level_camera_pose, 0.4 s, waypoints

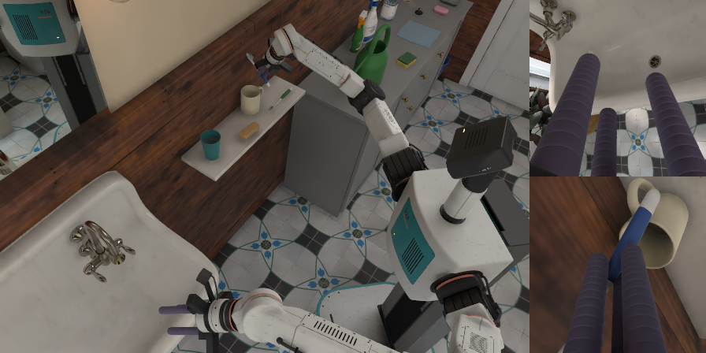R 37 1059 1333, -33 87 36, 86 44 -26, 15. L -166 973 346, -83 53 16, 44 45 78, 46. Camera 2243, 4 79 61, 100 -5 0
R509765583467587536586544474015 L459743336417553516544545578046

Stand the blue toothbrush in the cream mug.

R497762582447576538555565448000
